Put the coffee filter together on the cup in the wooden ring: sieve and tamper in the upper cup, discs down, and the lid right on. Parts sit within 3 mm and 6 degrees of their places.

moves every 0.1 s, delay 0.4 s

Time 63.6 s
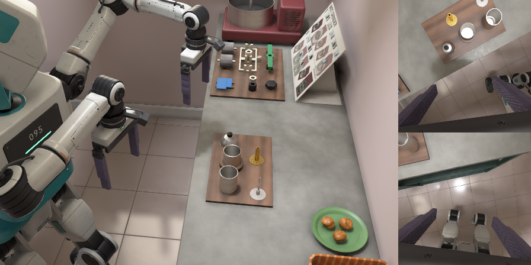C542 R444720458500600500455500411128e405670396 L496719547500600500455500411128e431654584

hold
B504500494
B514500480
B527499462
R502501497 L503501497 B537498448
B541498442
L500500498 B540498444
B533499453
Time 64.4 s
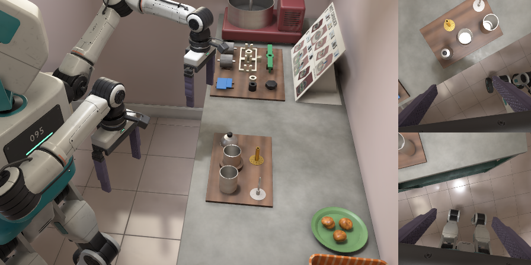C542 R446719453500600500451500413128e405670394 L501719540500600500451500413128e436654581

B522499468
L499499502 B509499486
R499499503 L498499504
hold
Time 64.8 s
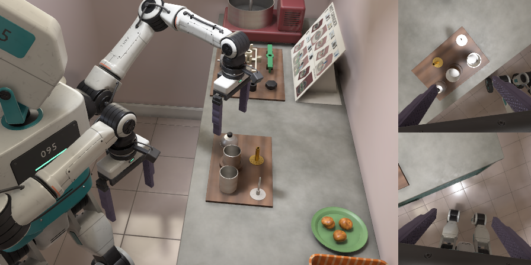C542 R455720428500600500437500422128e403670378 L524719504500600500437500422128e465653557

L500500501
hold
hold
hold
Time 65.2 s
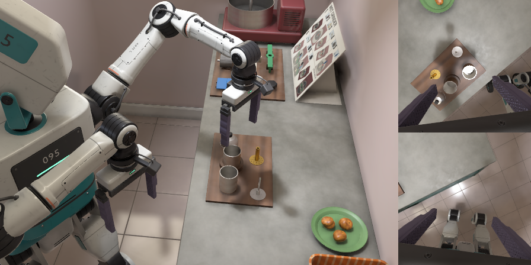C542 R455720422500600500434500425128e402670372 L527719496500600500434500425128e474653548

hold
hold
L497515499500500500460
L495532498500500500460
L493544498500500500460
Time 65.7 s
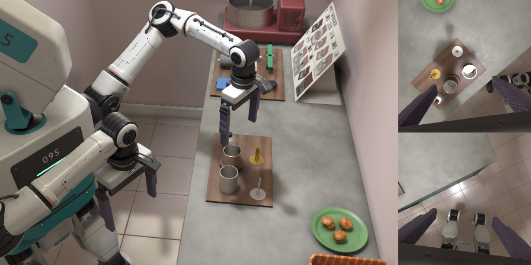C542 R455720422500600500434500425128e402670373 L527719496500600500434500425128e474654548

L492551498
L492554498500500500462
L492553498e508514502
L494544498e507511501
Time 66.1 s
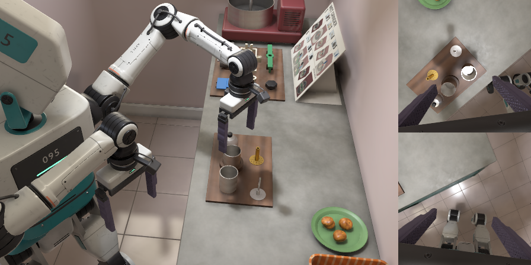C542 R455720422500600500434500425128e402670373 L526728495500600500434500425128e475656550

L496531498e506509500
L498516499e503505500
L500505500e501502501
L501500500e500500501
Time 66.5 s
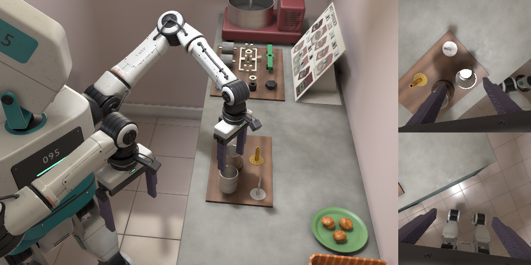C542 R456720422500600500434500425128e402670373 L522752495499600501434500425084e479663552

Le499500501
hold
hold
L500513500
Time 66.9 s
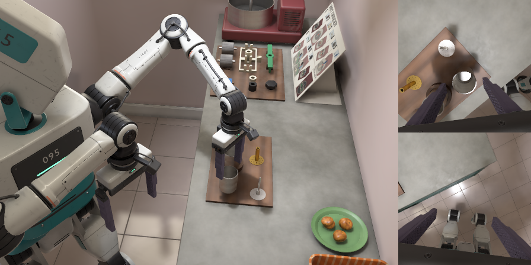C542 R456720422500600500434500425128e402670373 L522758494500600500434500425084e480665552

L500525500
L500525500
L500516500499500500464
L499508500
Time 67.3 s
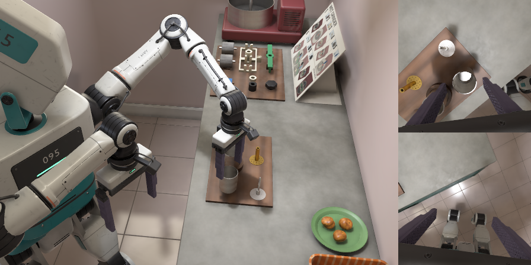C542 R455720422500600500434500425128e402670373 L522758494500600500434500425084e480666552

L500504500
hold
hold
hold
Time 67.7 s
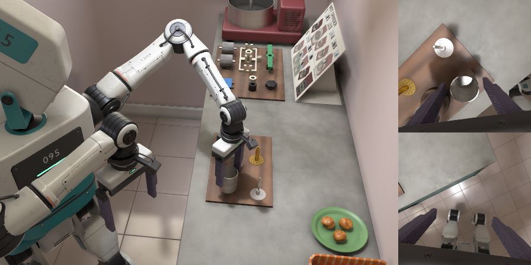C542 R456720422500600500434500425128e402670373 L522767494499600500434499425080e483669551

hold
L501488501
L501474503
L501463509e486487509
L502460518
L505463528501500500500
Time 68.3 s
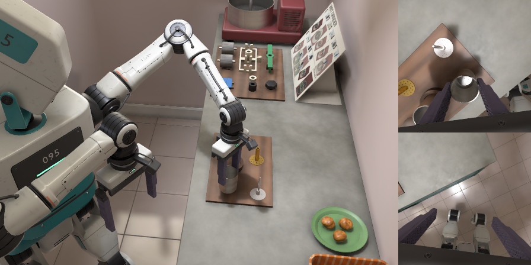C542 R455720422500600500434500425128e402670373 L522768494499600500434499425058e483669551

L506470536
L506482541
L507494543e482498514
L506505535
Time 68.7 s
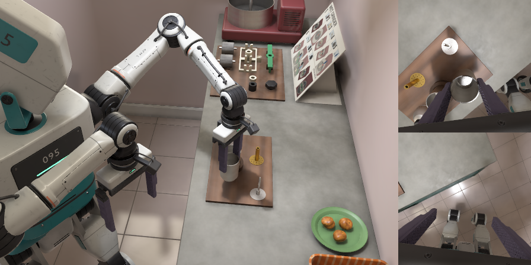C542 R455720422500600500434500425128e402670372 L522753498500600499434499425058e477666555

L504509524
L502507512
L501502504
hold
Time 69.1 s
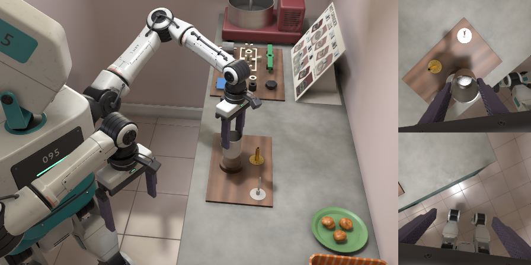C542 R455720422500600500434500425128e402670372 L525745515500600499434499425058e469665563

hold
L500501500
L500503500
L499505499
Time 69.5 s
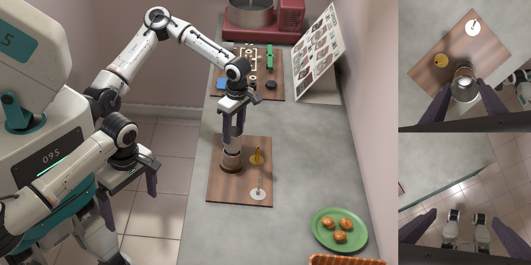C542 R456720422500600500434500425128e402670372 L526748522500600500434500425058e467666565

L499506499
L500505500
L500505500
L500505500
L500505500
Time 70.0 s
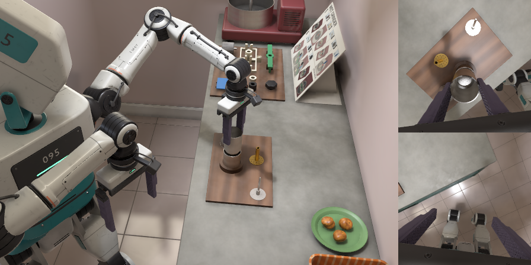C542 R456720422500600500434500425128e402670372 L526749521500600500434500425058e467666565

L500504500
hold
hold
L500501500500500500517
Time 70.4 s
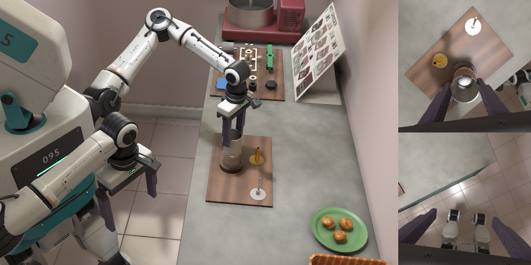C542 R456720422500600500434500425128e402670373 L526751521500600500434500425058e468667565

hold
hold
hold
hold
hold
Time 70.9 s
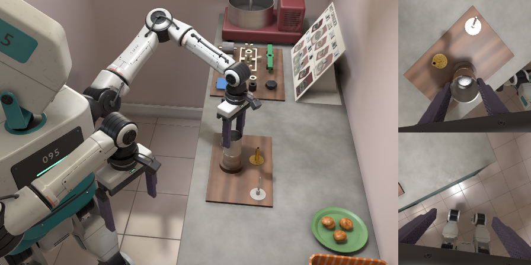C542 R455720422500600500434500425128e402670372 L526752521500600500434500425058e468667565

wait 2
L500487500
L501474499
L504471493
L509478484500500500460e510496490
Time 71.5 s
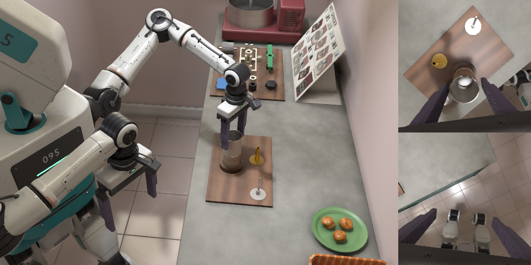C542 R456720422500600500434500425128e402670372 L526752521500600500434500425075e468667565

L517492472500500500460e523500481
L522504462500500500460e531501472
L524513459500500500471e532498465
L525518458e530496460
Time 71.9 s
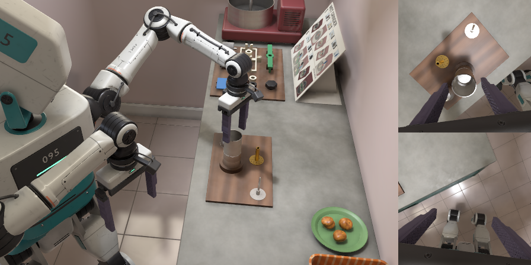C542 R455720422500600500434500425128e402670373 L528742519500600500434500425075e467665565

L525523459e528498458
L523526461e524502460
L517525470e518505468
L511521481
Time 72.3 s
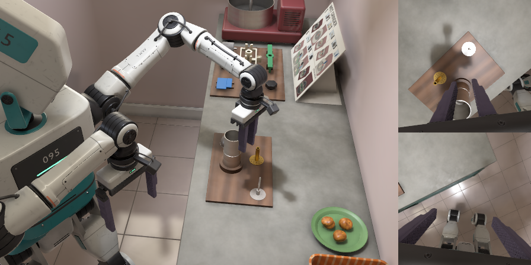C542 R456720422500600500434500425128e402670373 L537745503499600501434500425034e479664553

L507512491
hold
hold
hold
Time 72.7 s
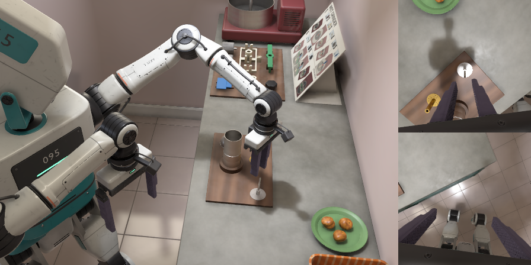C542 R456720422500600500434500425128e402670373 L545756489499600501434500425034e490665535

hold
hold
hold
L500500501
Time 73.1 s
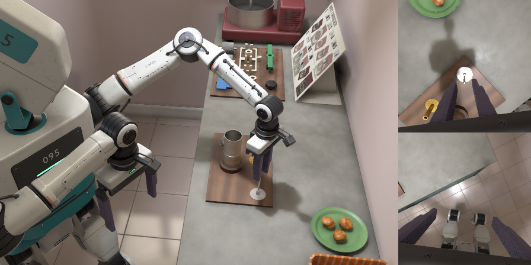C542 R455720422500600500434500425128e402670373 L546757487500600500434500425034e491666532

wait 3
L500509500
L500518499
L500518499
L500512500500500500466
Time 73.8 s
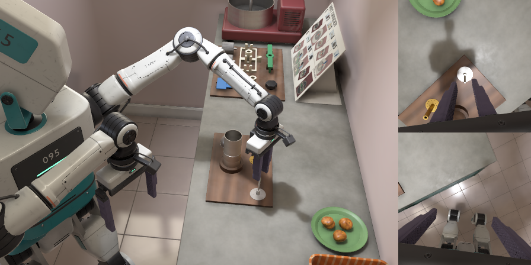C542 R456720422500600500434500425128e402670373 L546757487500600500434500425034e491666533

L500506500
hold
L500501500
hold
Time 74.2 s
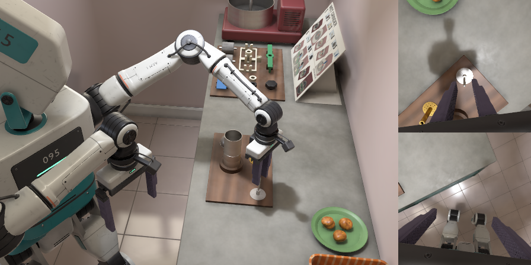C542 R456720422500600500434500425128e402670373 L546763487500600500434500425034e492668532

hold
hold
hold
L500487501
